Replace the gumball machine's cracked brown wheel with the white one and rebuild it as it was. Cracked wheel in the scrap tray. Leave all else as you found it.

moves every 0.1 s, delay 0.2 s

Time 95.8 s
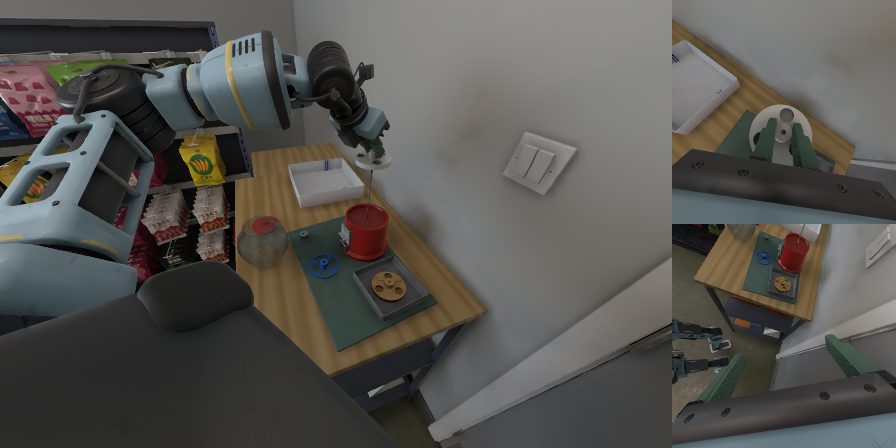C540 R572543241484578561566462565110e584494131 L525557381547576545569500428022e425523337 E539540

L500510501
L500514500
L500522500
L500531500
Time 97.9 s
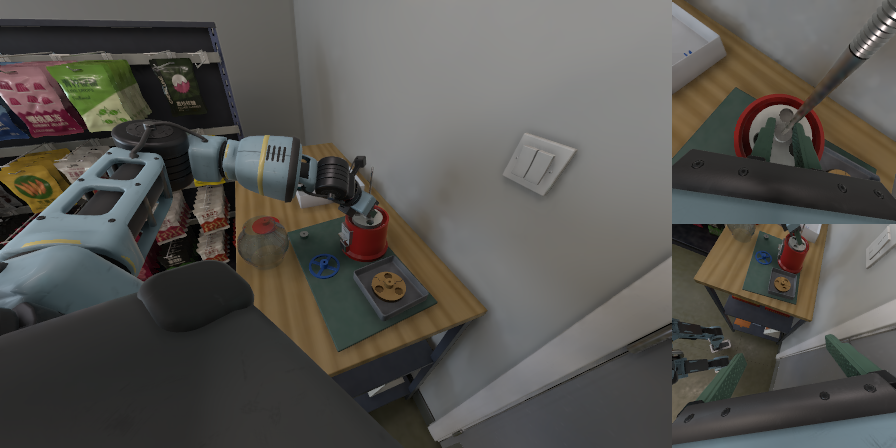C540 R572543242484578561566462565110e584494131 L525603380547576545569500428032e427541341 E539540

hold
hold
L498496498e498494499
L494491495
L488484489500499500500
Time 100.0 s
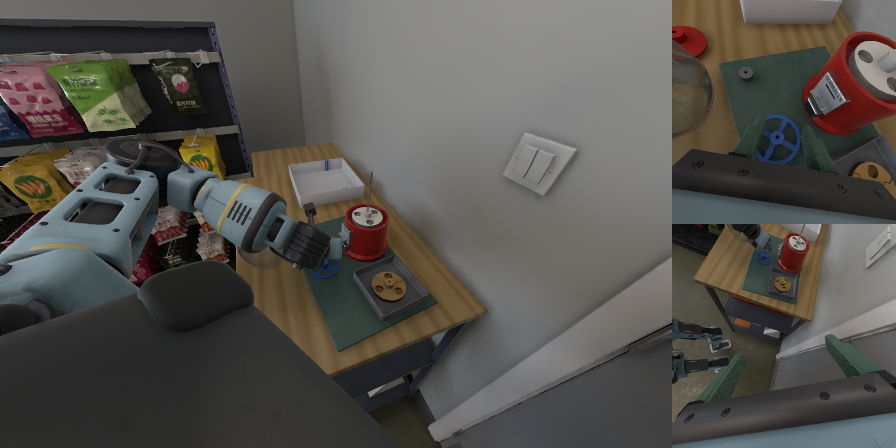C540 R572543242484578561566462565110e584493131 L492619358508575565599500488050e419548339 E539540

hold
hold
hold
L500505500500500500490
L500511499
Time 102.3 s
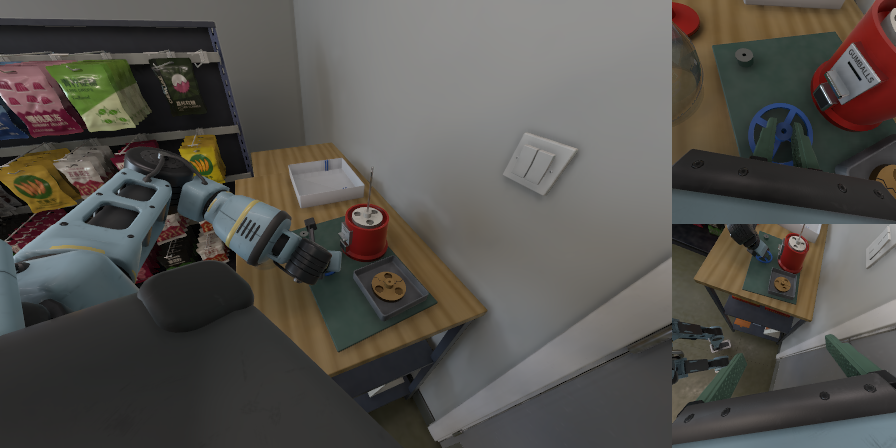C540 R572543241484578561566462565110e584494131 L492627357508575565599500488021e422552339 E539540

L502448499500508501500
L504445498500510501500
L504444498500510500500
L504445498500511500500e483483490
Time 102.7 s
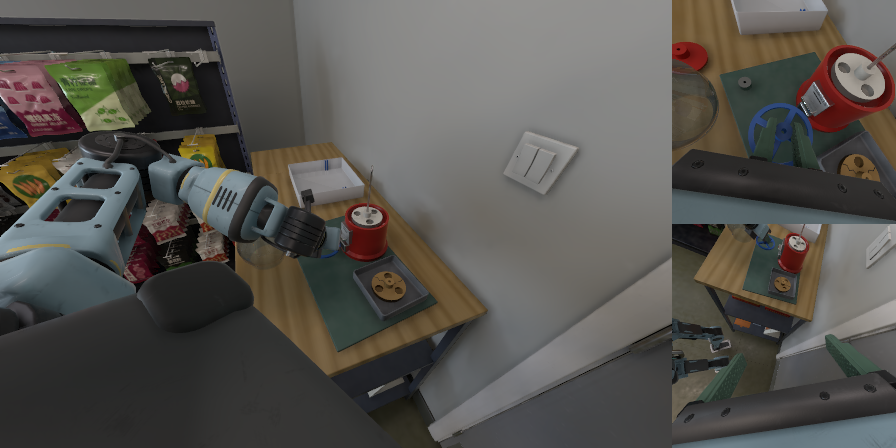C540 R572543241484578561566462565110e583494131 L493606357513575564598500480021e414544337 E539540

L505446498500511501500
L505445498500511501500
L506445500500511500500
L511448505500512500500
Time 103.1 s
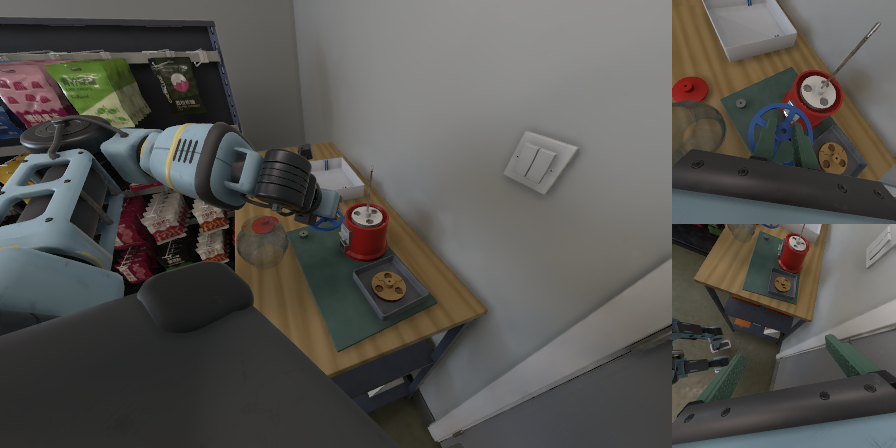C540 R572542241484578561566462565110e583494131 L495582356524576561593500464021e407537332 E539540

L518453511500513501500e506482500
L529464520500514501500
L537477529501514500500
L540491535500513500500
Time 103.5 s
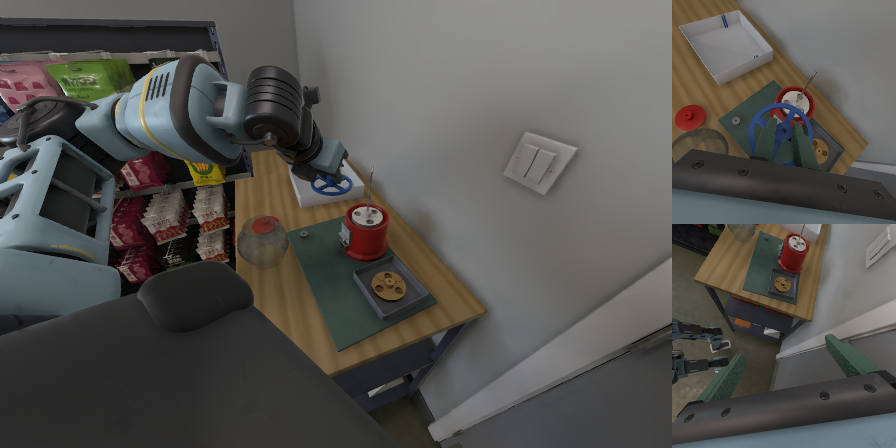C540 R572543241485578561566462565110e584494131 L502561360535576555585500447021e406532331 E539540

L540497536500511499500e530494511
L536501532500510499500e528494509
L529502526501508500500
L518505517501505500500
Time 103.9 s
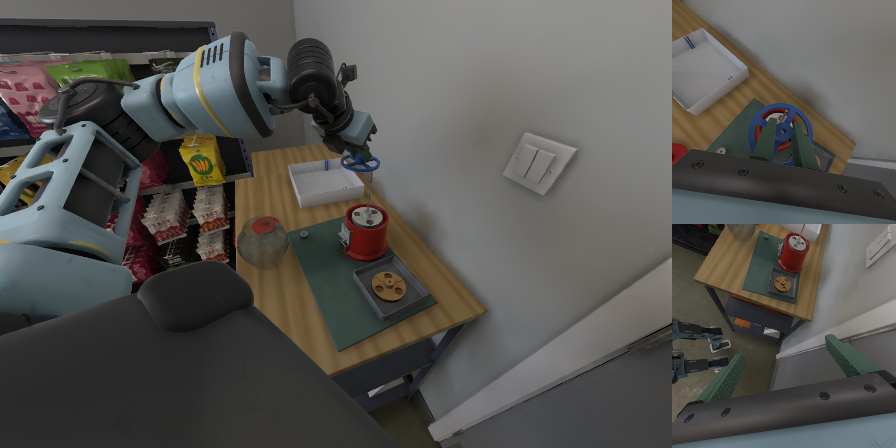C540 R572543241484578561566462565110e584493131 L519557374544576548574499433021e418527335 E539540

L509509509
hold
L500503501
hold
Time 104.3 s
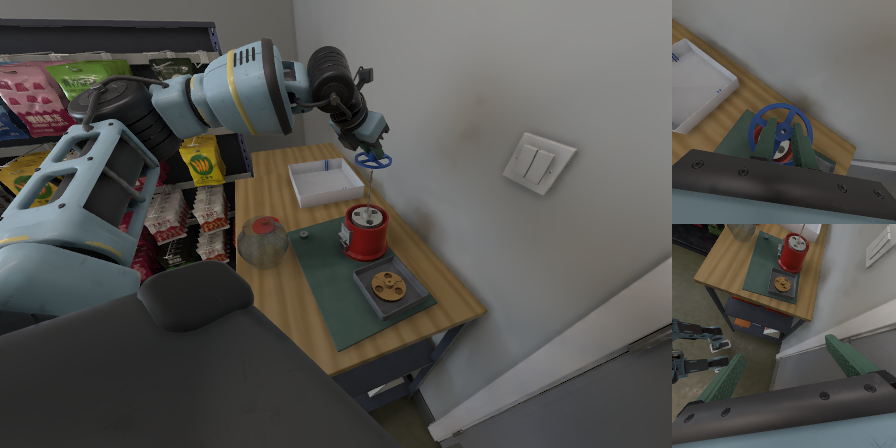C540 R572543242484578561566462565110e584493131 L526559381547576545570500428021e425527338 E539540

hold
L500500500
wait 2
L500504499
L500508499500501500500
L500510500
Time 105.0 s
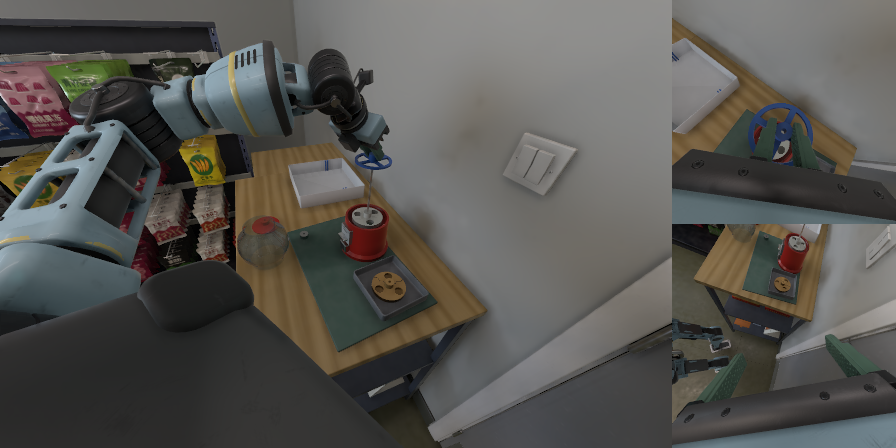C540 R572543242484578561566462565110e584494131 L526559381547575546570500428021e426527338 E539540

L500510500
L500512500
L500515500
L500523500
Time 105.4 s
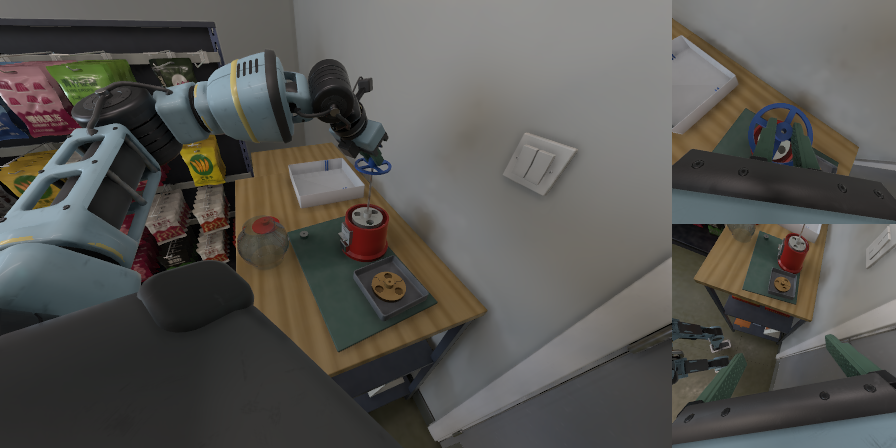C540 R572543242484578561566462565110e584494131 L526563381548575545569500428021e425529338 E539540

L500532500
L500538500e499511502
L500539500e501511502
L500539500e500512502
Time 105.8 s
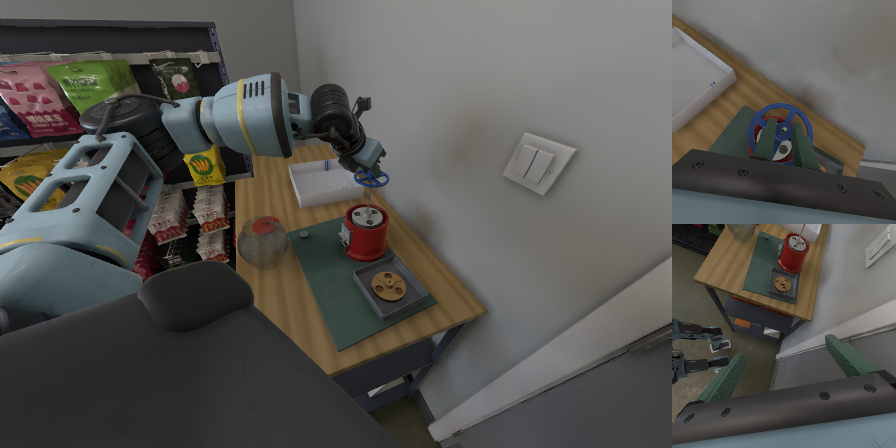C540 R572543242484578561566462565110e584494131 L525573380547576545569500428021e425533339 E539540

L500538500
L500532500
L500523500
L500515500
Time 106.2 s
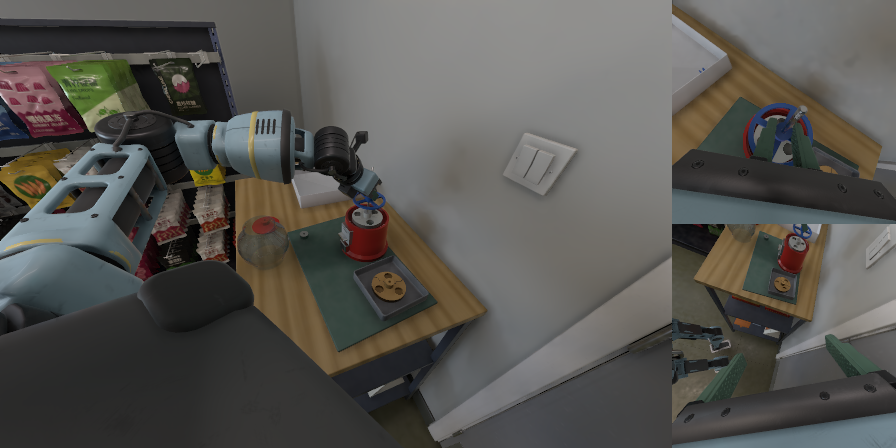C540 R572543242484578561566462565110e584494131 L525590380547576545569500428021e425538340 E539540

L500510500
hold
hold
L500500500
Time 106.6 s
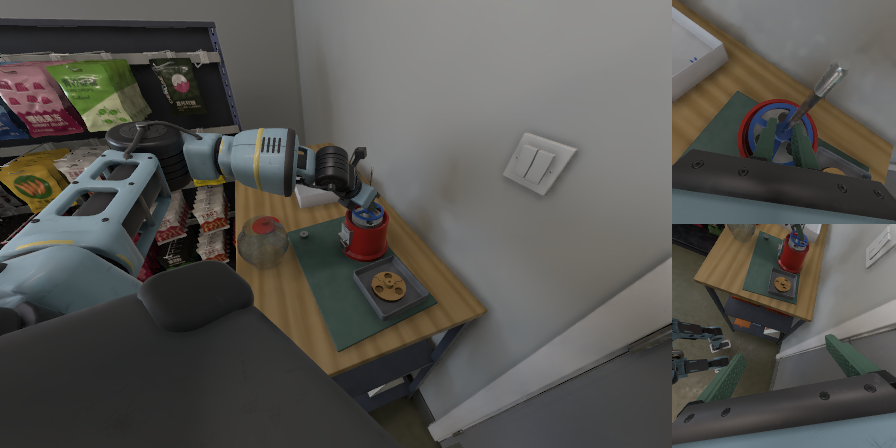C540 R572543242484578561566462565110e584494131 L525598380547576545569500428021e425541340 E539540

hold
L500500500500500500522
hold
hold
hold
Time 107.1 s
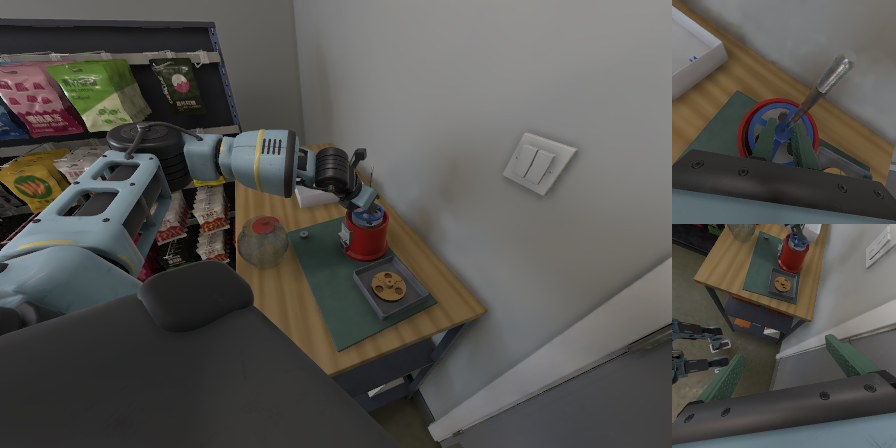C540 R572543242484578561566462565110e584494131 L525598380547576545569500428030e425541340 E539540

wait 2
L497496497
L493490494500499500500
L485482489500498500500
L475477485499497500540
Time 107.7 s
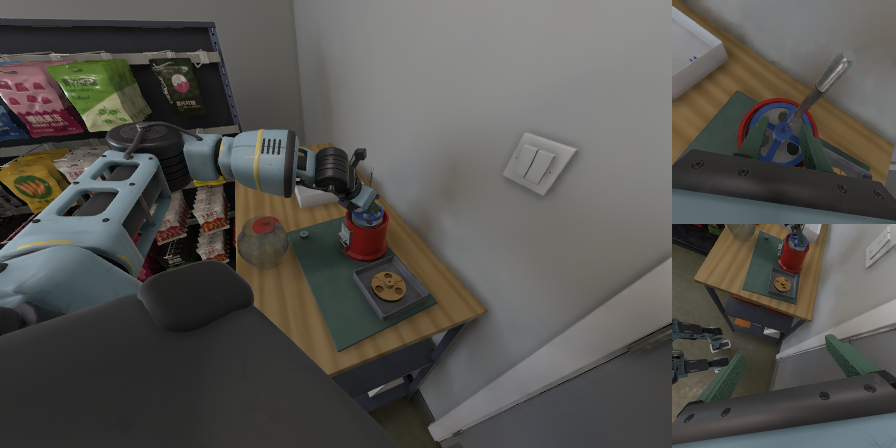C540 R572543241484578561566462565110e584493131 L525597380547576545569500428043e425541340 E539540

L461481487497492501540e466495487
L449490491496487502540e463500484
L443498495495483502540e463504482
L442503497494482502538
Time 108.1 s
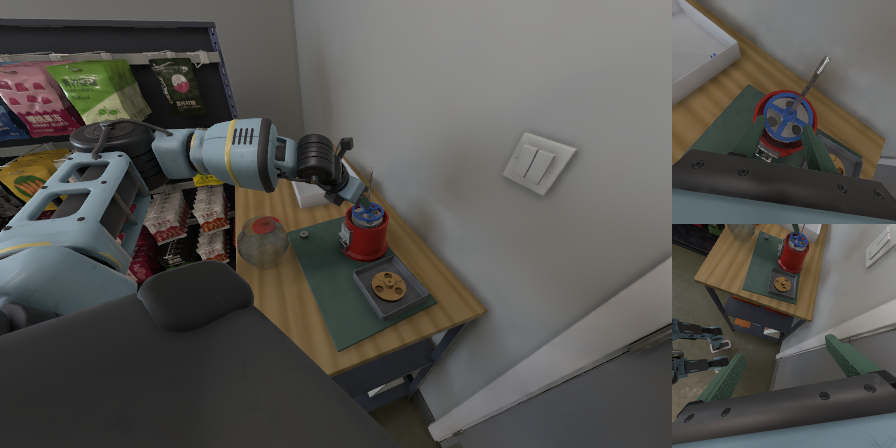C540 R572543242484578561566462565110e584494131 L514589375544577547574499432058e414539336 E539540

L441505497494481503500
L441505497494481503500
L441503496494482503500
L441504496494482503500
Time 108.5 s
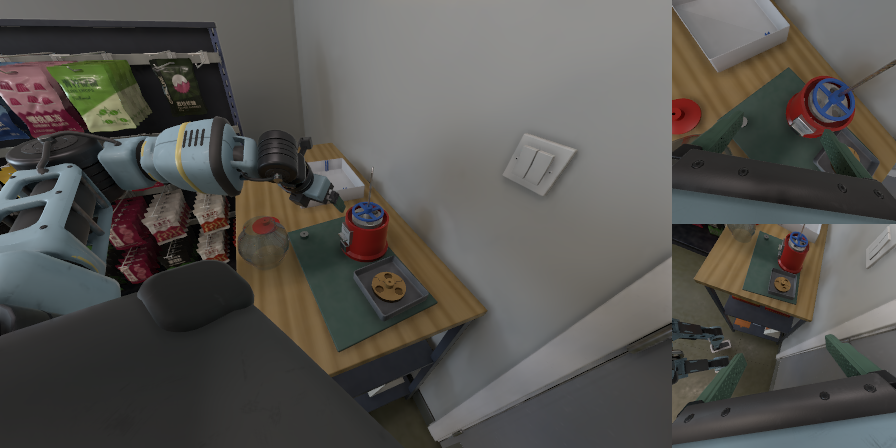C540 R572544242484578561566462565110e584494131 L490590372529582550588497453110e399543328 E539540

L441504496494481503500
L444505496494482502500
L452507497495485502500
L463510498496488502500e488512482
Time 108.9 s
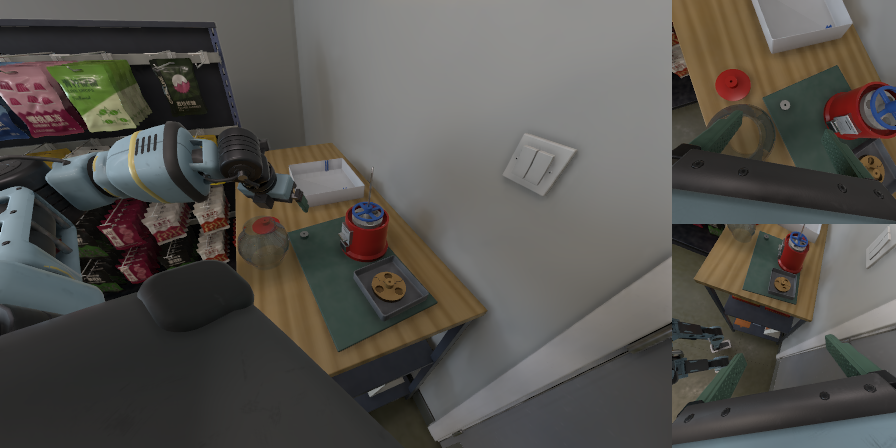C540 R572544242484578561566462565110e584494131 L464591371512587548598498479110e386548317 E539540

L478513499498493502500
L491513500499497501500
L498508500
hold
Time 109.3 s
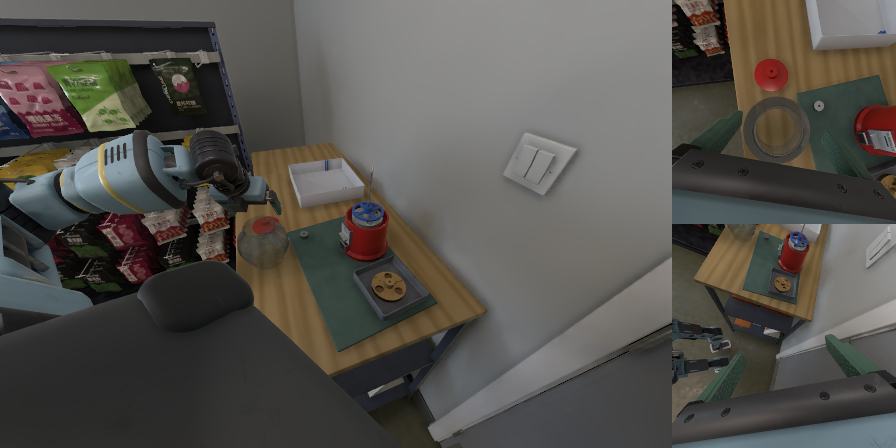C540 R572543241484578561566462565110e584494131 L448594369502589545600499497110e379553309 E539540

hold
hold
L501505499
L502510498
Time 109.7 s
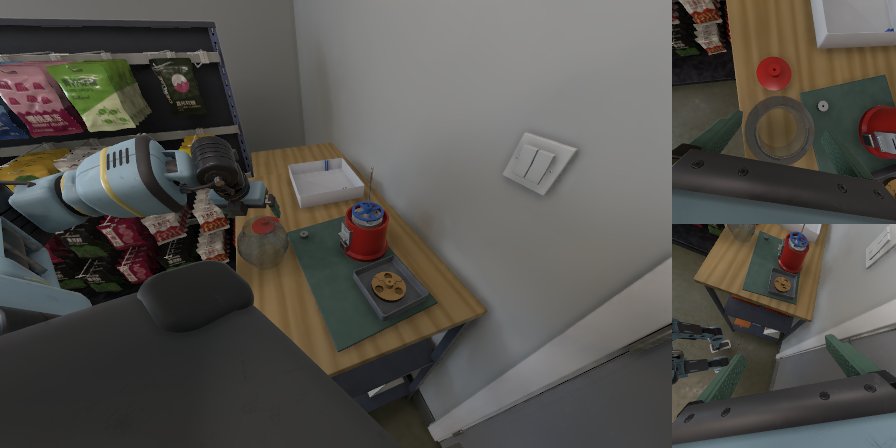C540 R572543241484578561566462565110e584494131 L447597369501590544600500498110e379553309 E539540

L502516497
L502518498
L501516499
L501511500
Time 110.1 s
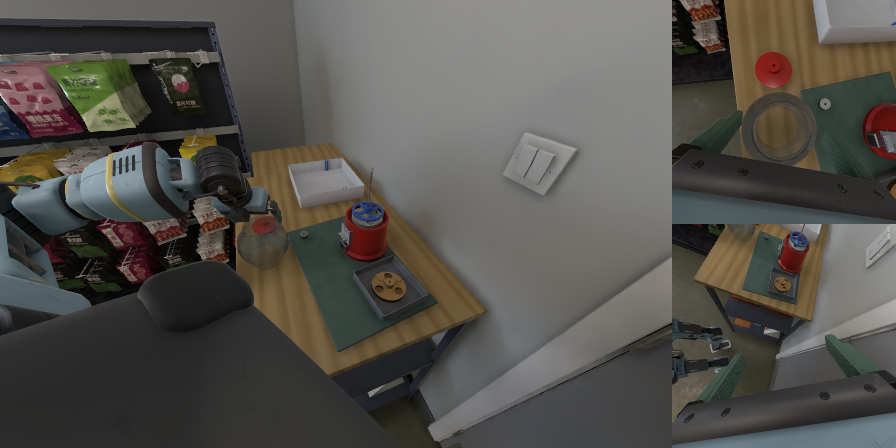C540 R572543241484578561566462565110e584494131 L448602368501590544600500498110e379553309 E539540

hold
L500501500
hold
L500500500500500500476
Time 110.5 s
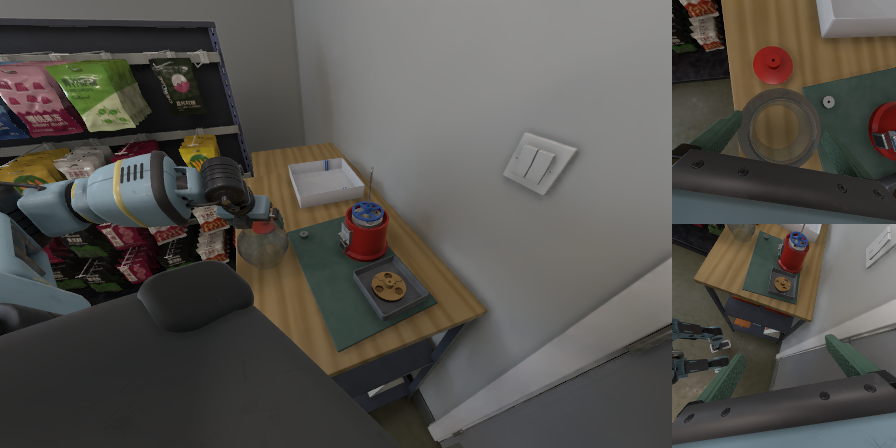C540 R572543241484578561566462565110e584494131 L448605368501590544600500498110e379553309 E539540

hold
hold
hold
L500500500500500500496
hold
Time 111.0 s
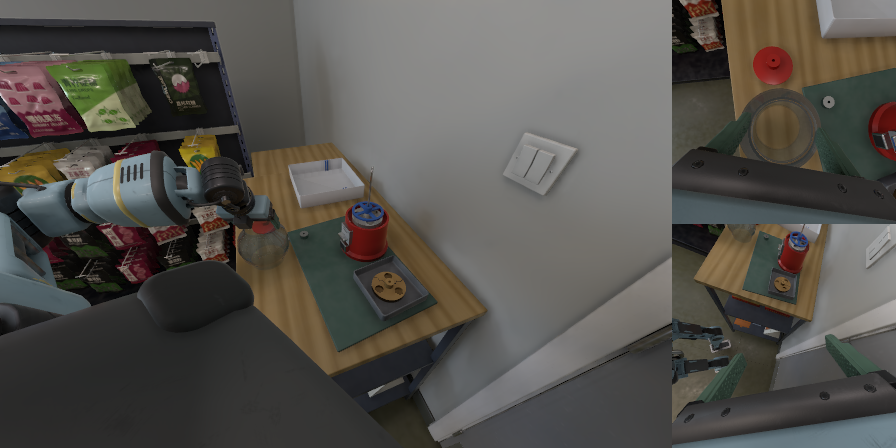C540 R572543241484578561566462565110e584494131 L448605368501590544600500498088e379553309 E539540

hold
L500494500
L500487499
L503475500500501500500
L508465501500502500500
L518458502500506500500
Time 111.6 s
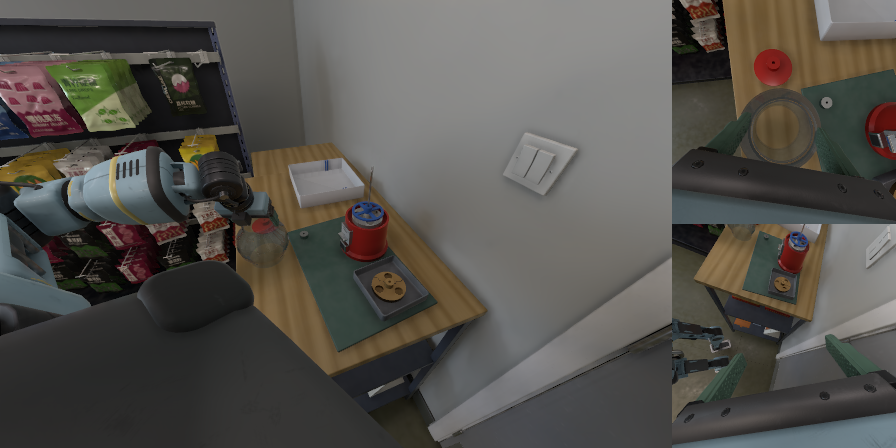C540 R572543241484578561566462565110e584494131 L448602368501590544600500497088e379552309 E539540

L528456504500509500500
L534457505500510500500
L536458505500511500500
L536459505501511500500
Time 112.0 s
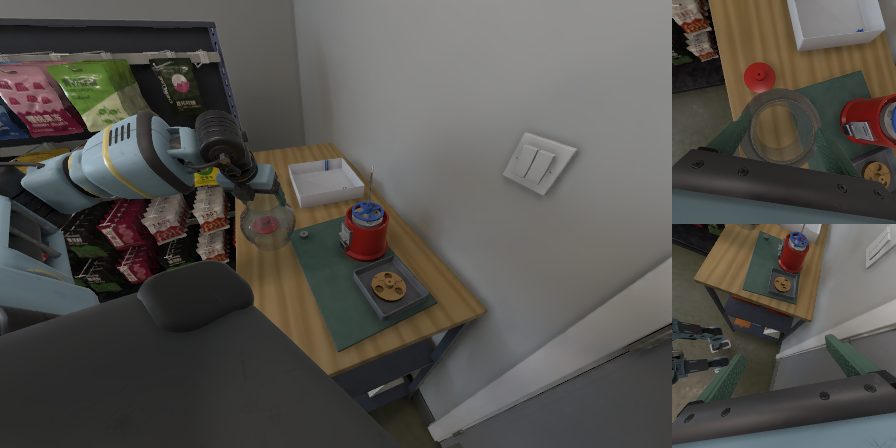C540 R572543241484578561566462565110e584494131 L458584369506590544599500487088e384549315 E539540

L537457506501512500500e528476521
L536459505500512500500e529473518
L537458505500511500500e529472516
L537460505500511500500
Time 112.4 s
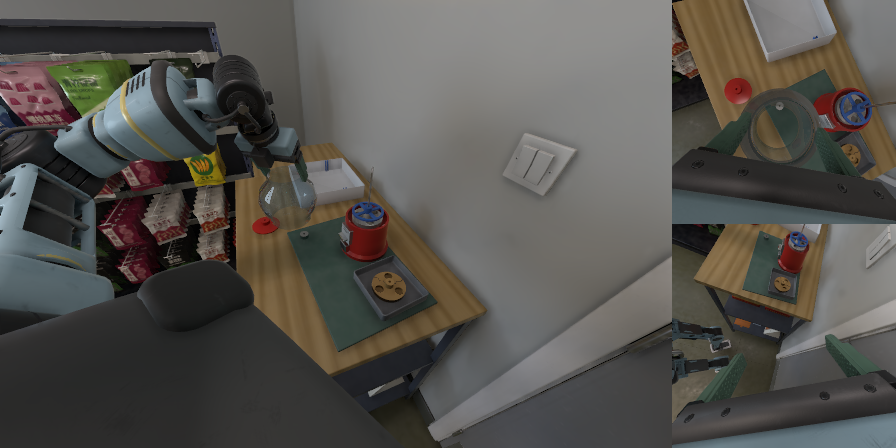C540 R573544242485578561566462565110e584494131 L474566372513590542596500471088e395541325 E539540

L537457505501512500500
L536458505501512500500
L536459505500511500500
L536459505500511500500
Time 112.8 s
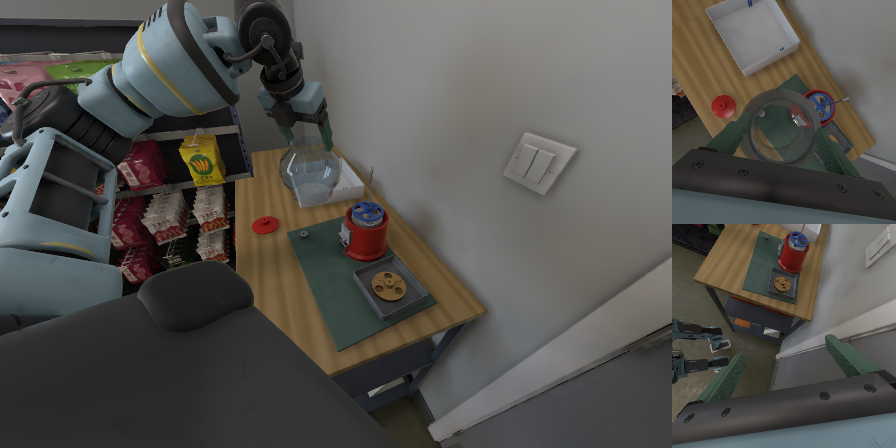C540 R572543241485578561566462565110e584494131 L489548375520590539589500454088e408529331 E539540

L537460504500511500500
L541465505500512500500
L545475506501512500500e543480501
L546492507501511500500e540487501
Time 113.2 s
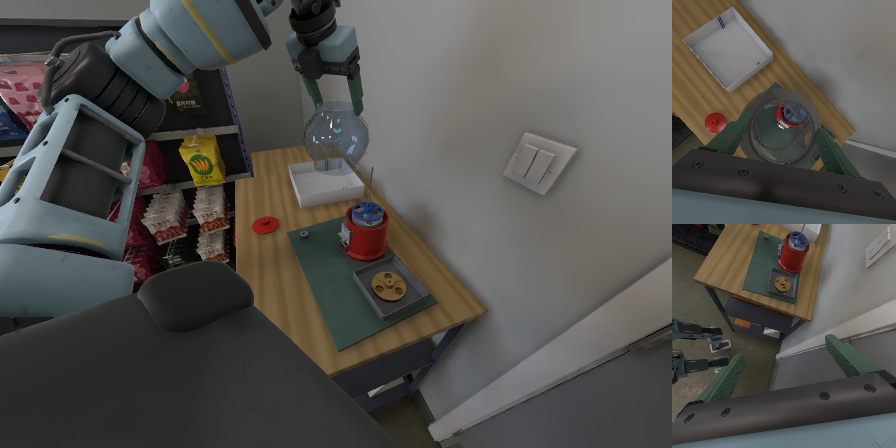C540 R572543241485578561566462565110e584493131 L505530377526590535580500440088e425518335 E539540

L541509507500509500500e531498502
L526529505500506499500
L512542503
L502544502
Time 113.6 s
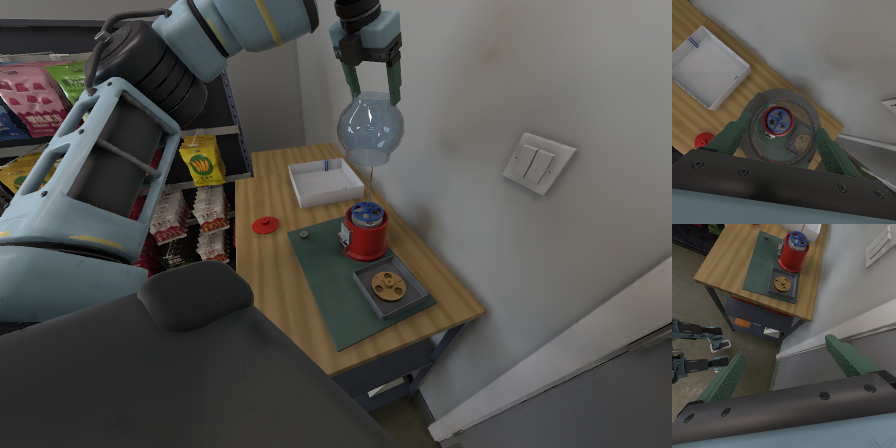C540 R572543241484578561566462565110e583493131 L523530380531590531570500429088e442513335 E539540

L500541500
L500529499
L500518500
L500508500
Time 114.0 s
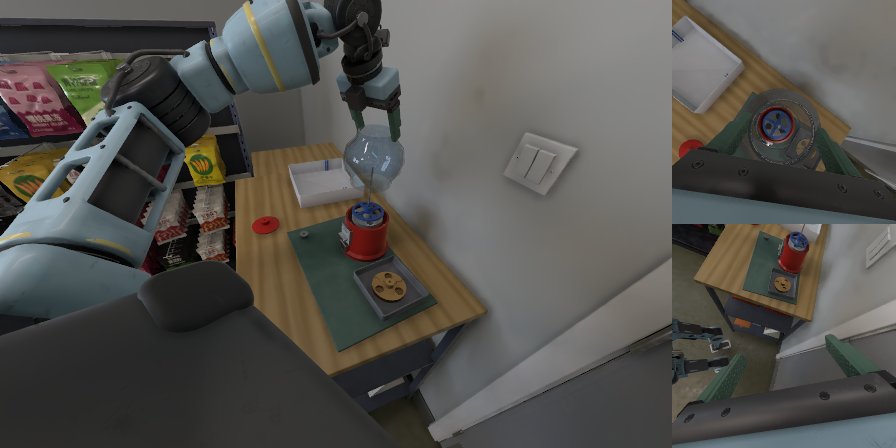C540 R572543241484578561566462565110e584494131 L525548380532590531569500428088e439521338 E539540

hold
hold
hold
L500504500
L500510500
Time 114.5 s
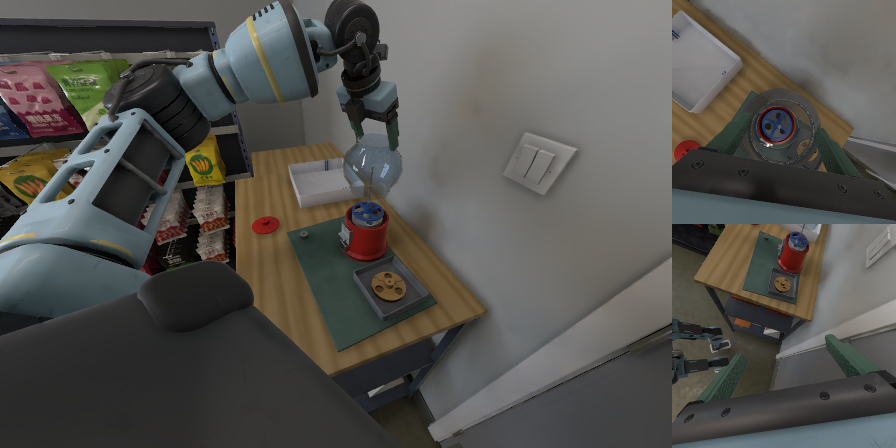C540 R572543241484578561566462565110e584494131 L525551380532590531569500428088e438523339 E539540

L500520500
L500528500
L500534500e494511502
L500534501e494509502
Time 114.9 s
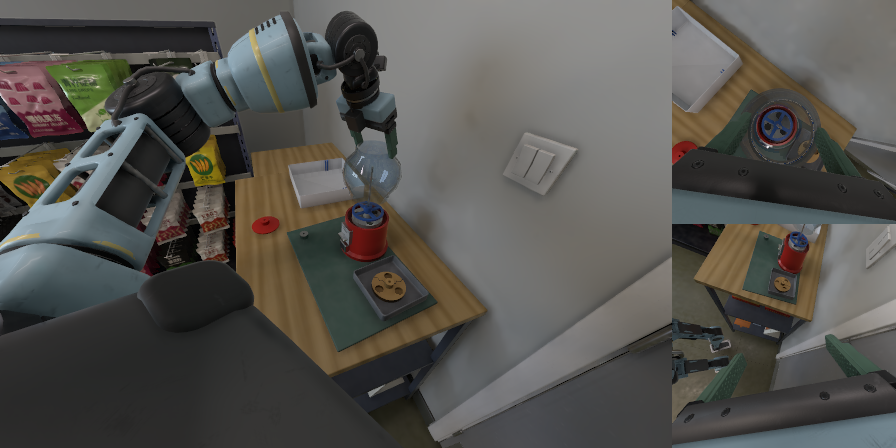C540 R572543241484578561566462565110e584494131 L525557380532590531569500428088e437525340 E539540

L500530500
L500525500
L500519500
L500513500
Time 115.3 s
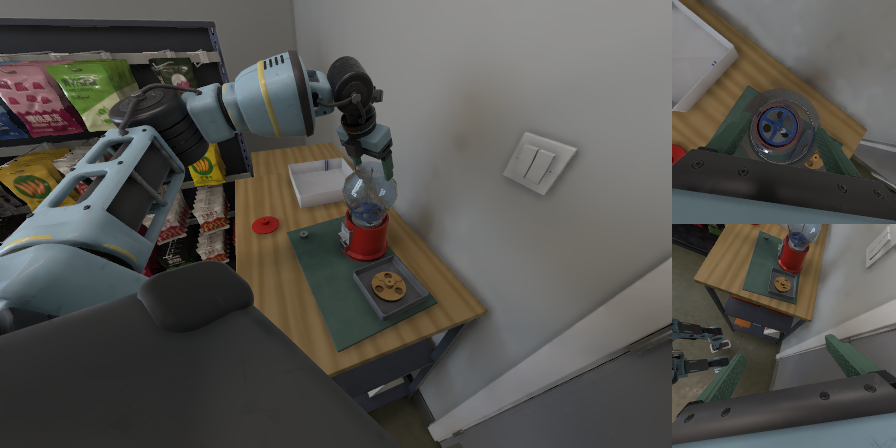C540 R572543241484578561566462565110e584494131 L525571380532590531569500428088e435530340 E539540

L500509500
L500507500
hold
hold
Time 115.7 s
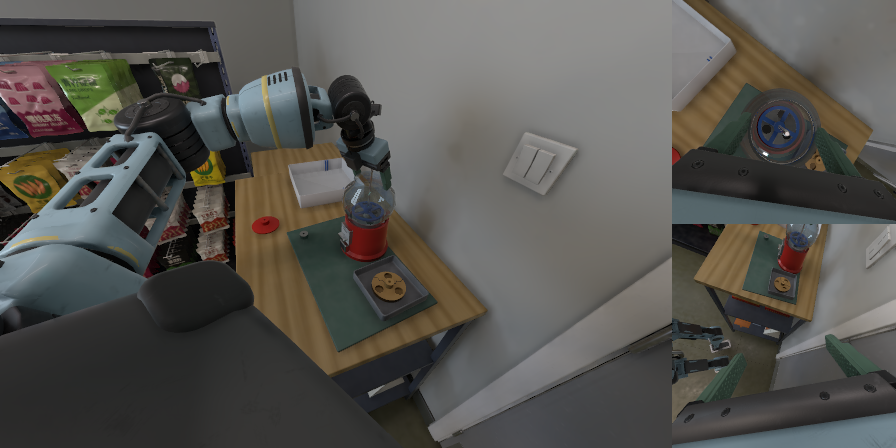C540 R572543241484578561566462565110e584494131 L525576380532590531569500428088e434533341 E539540

hold
L500500500500500500522
hold
hold
hold
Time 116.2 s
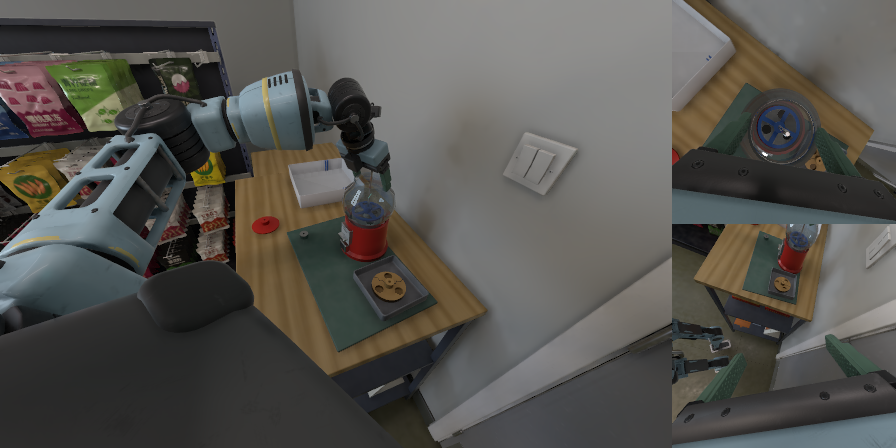C540 R572543241484578561566462565110e584494131 L525577380532590531569500428094e434533341 E539540

hold
hold
L499495498
L496489496
L490480494
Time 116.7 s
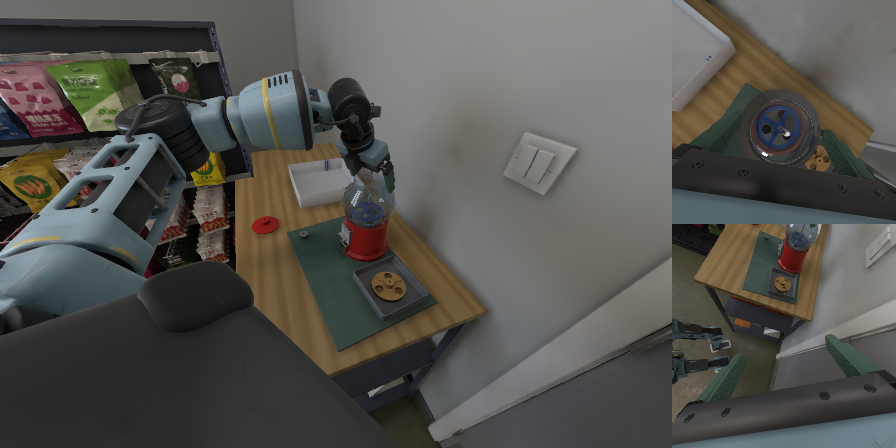C540 R572543241484578561566462565110e584494131 L525577380532590531569500428110e434533341 E539540

L482476493500498500460
L472484498500495500460
L464497506500491500460
L457511513500489500464
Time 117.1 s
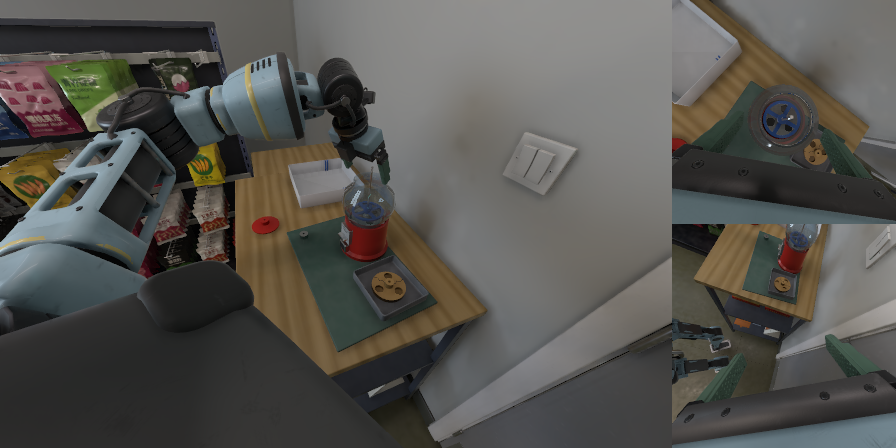C540 R572543241484578561566462565110e584494131 L519569378532589531571500430100e430531340 E539540

L453519517500487500500e467510491
L453523518500487500500
L454524518500487500500
L455527517499486500500
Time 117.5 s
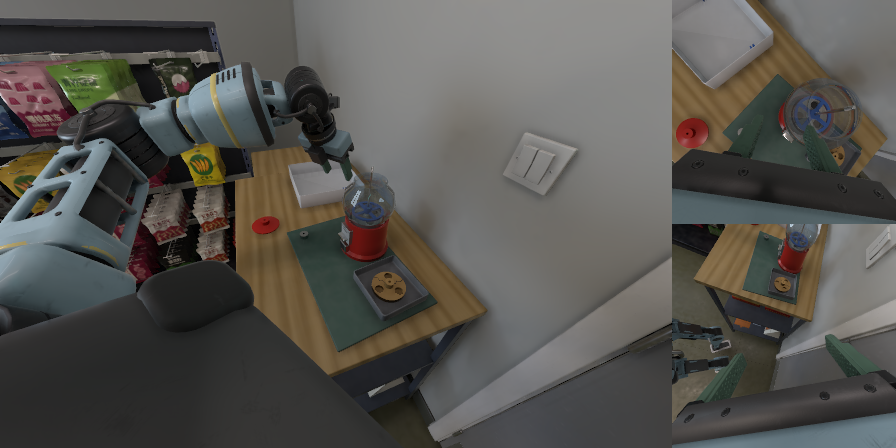C540 R572543242484578561566462565110e584494131 L501574383526589537582500443057e417535337 E539540

L455528517500486500500
L456530516500487500500
L457530516500487500500
L457530516500486500500
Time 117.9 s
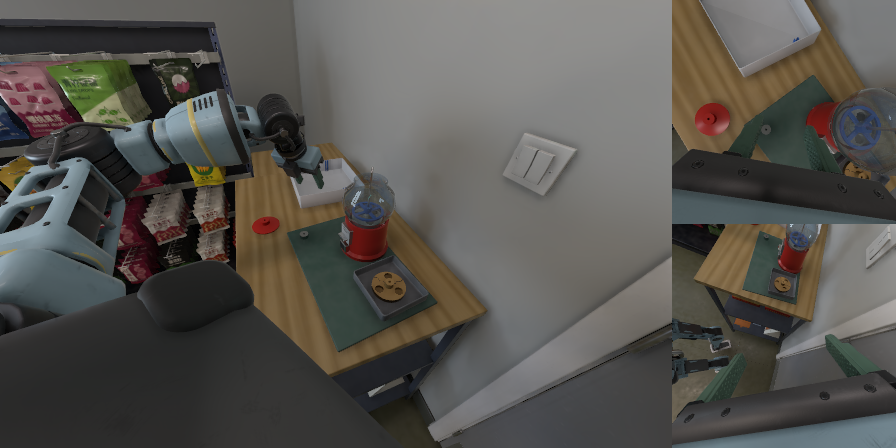C540 R572543242484578561566462565110e584494131 L481586390518590541592500460057e405541332 E539540

L456531516500486500500
L457531516500487500500
L457531516500487500500
L457531516500486500500
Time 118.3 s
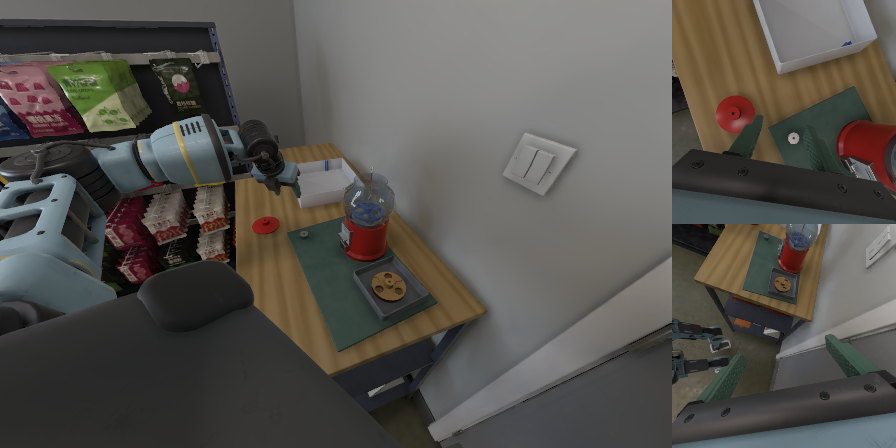C540 R572543242484578561566462565110e584494131 L462599397510590543598499480057e397546327 E539540

L458531515500486500500
L465530513500489500500
L474528510500492500500
L486522505
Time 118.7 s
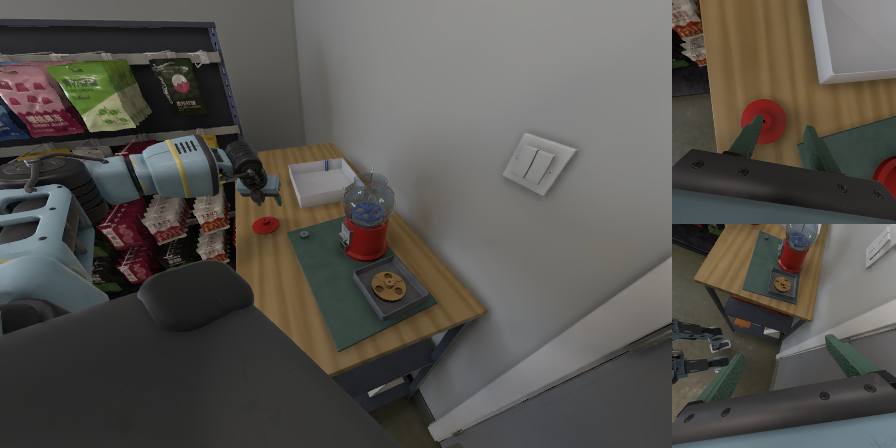C540 R572543242484578561566462565110e584494131 L444612403501590544600500499057e393549324 E539540

L495516502500498500500
L499508500
hold
hold
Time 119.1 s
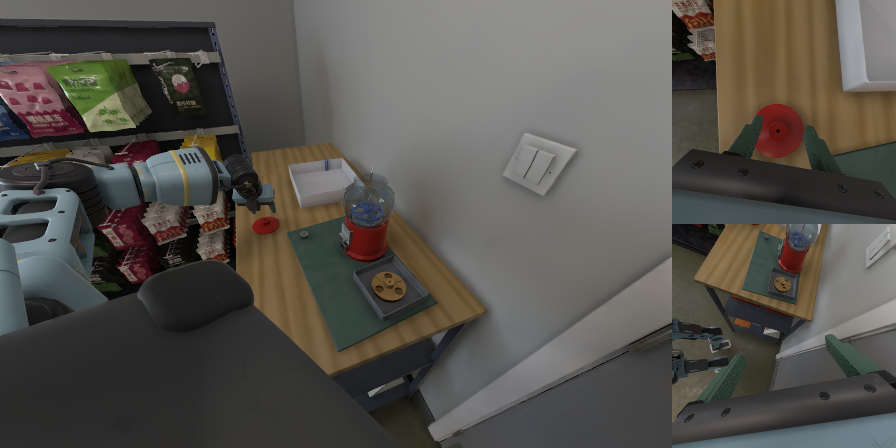C540 R572543242484578561566462565110e584494131 L438621405498590544600500505057e393550324 E539540

hold
L500504499500500500490
L499510498
L498516497
L498519497
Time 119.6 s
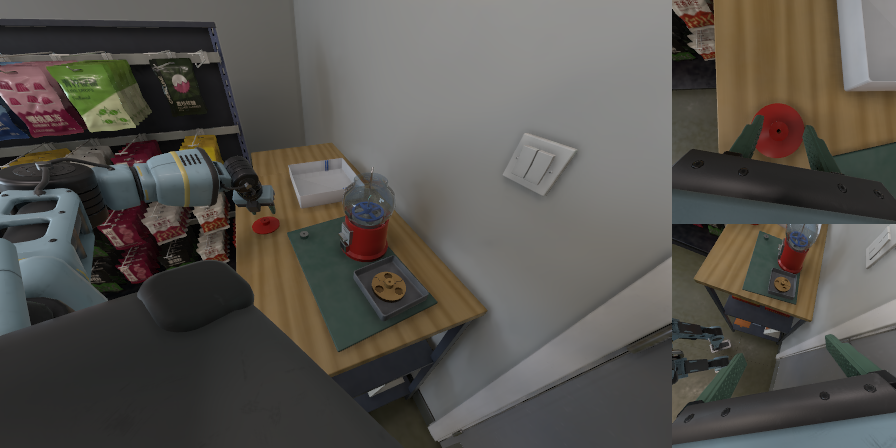C540 R572543242484578561566462565110e584493131 L438622405498590544600499505048e393550324 E539540

L499516498
L500511500
L500505500
hold
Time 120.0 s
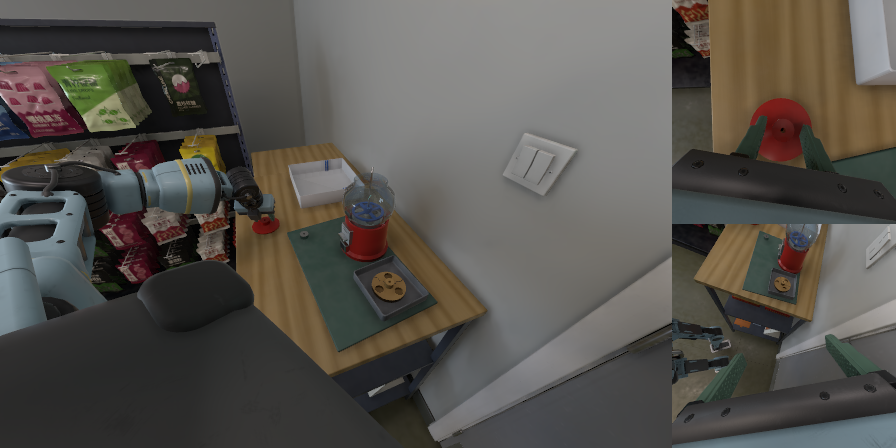C540 R572543242484578561566462565110e584493131 L437629404498590544600500505047e393552324 E539540

L500500500
L500500500500500500460
L500500500500500500460
L500500500500500500462
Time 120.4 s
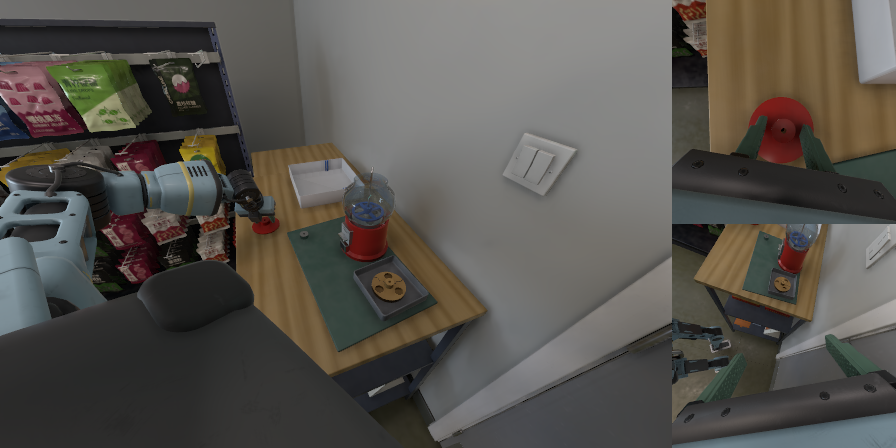C540 R572543242484578561566462565110e584493131 L437630404498590544600500505047e394552324 E539540

hold
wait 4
L500495500
L501488500
L503475499500501500500
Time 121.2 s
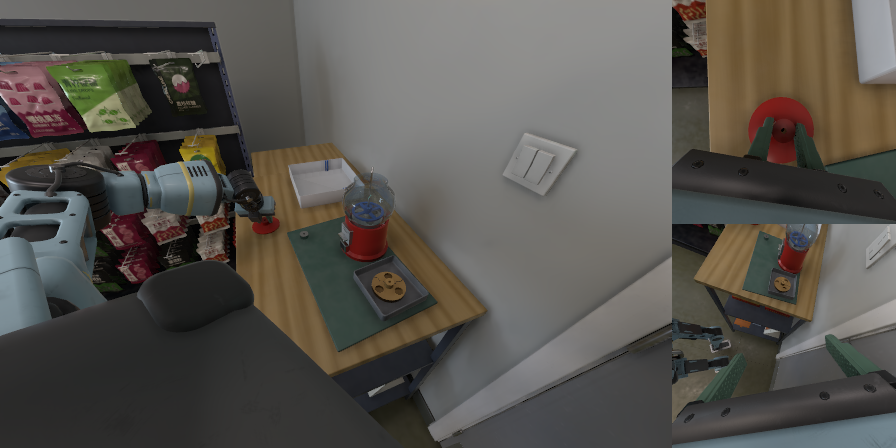C540 R572543242484578561566462565110e584494131 L437630404498590544600500505030e394552324 E539540

L508465497500503500500
L518460495500506500500
L528460492500508501500
L535461490500510501500
